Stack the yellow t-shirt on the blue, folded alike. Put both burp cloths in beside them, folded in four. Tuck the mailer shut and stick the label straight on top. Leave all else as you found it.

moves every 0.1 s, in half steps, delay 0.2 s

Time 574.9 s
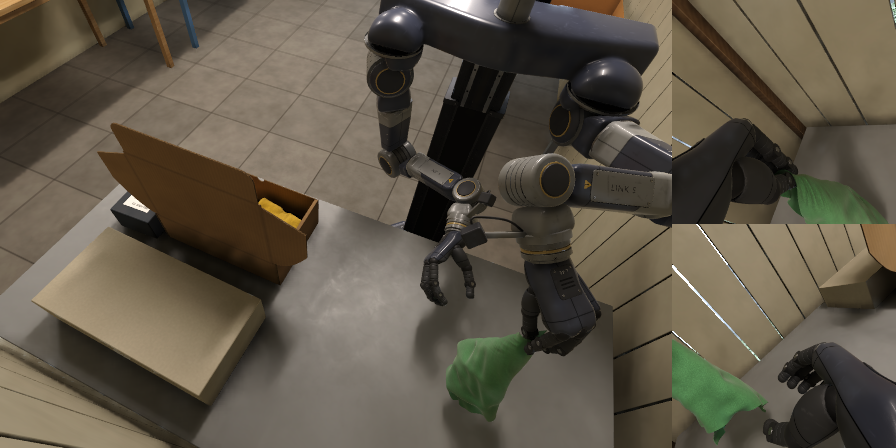C554 R570675328523534409403500475046t515516624i521577625m504578625r488578622l473580609e553691445 L577631289506598480469521593000t515458625i522449626m503455624r488453622l472451609e643600328

hold
hold
hold
hold
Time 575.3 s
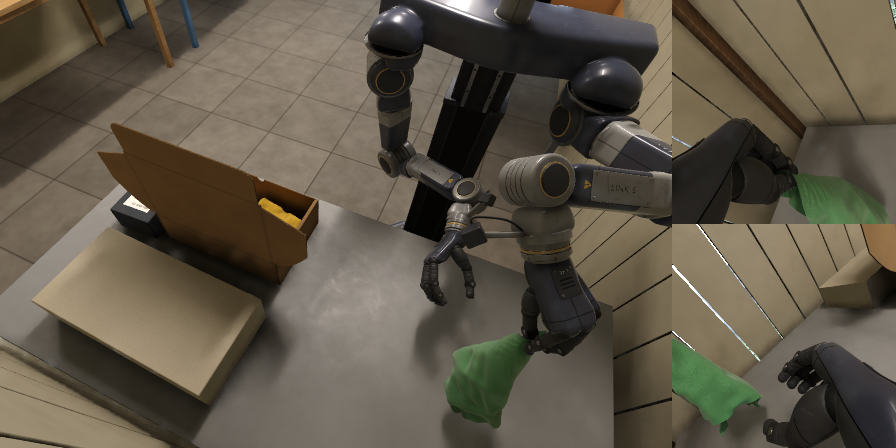C554 R570675328523534409403500475046t515516624i521577625m504578625r488578622l473580609e553691445 L577631289506598480469521593000t515458625i522449626m503455624r488453622l472451609e643600328

hold
hold
hold
hold
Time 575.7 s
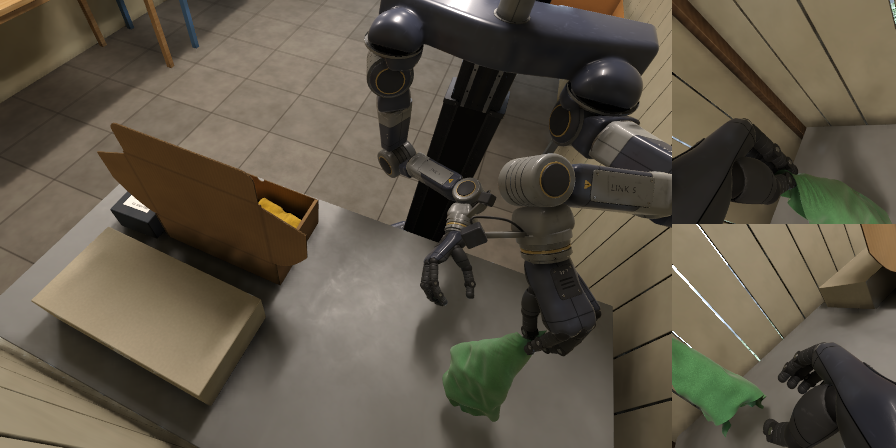C554 R570675328523534409403500475046t515516624i521577625m504578625r488578622l473580609e553691445 L577631289506598480469521593000t515458625i522449626m503455624r488453622l472451609e643600328

hold
hold
hold
hold
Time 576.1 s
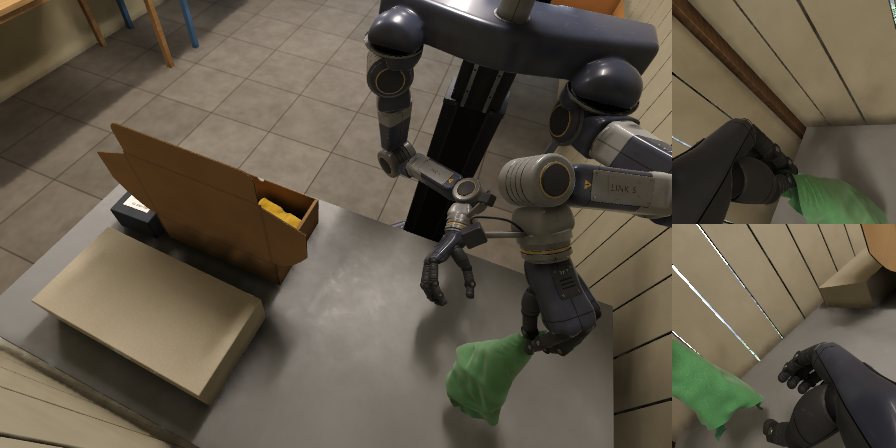C554 R570675328523534409403500475046t515516624i521577625m504578625r488578622l473580609e553691445 L577631289506598480469521593000t515458625i522449626m503455624r488453622l472451609e643600328

hold
hold
hold
hold
